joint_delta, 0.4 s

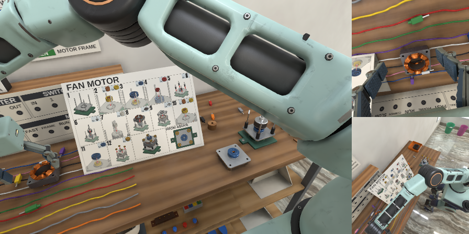R joints -38 61 38 62 -51 64 76, 456 535 99, 25 0 -97, -7 100 -1, 104. Torso joints 405. Base. Camera 16 244 489, 77 -24 -59, -33 -94 -6

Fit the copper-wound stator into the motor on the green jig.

R495548489440493485468500
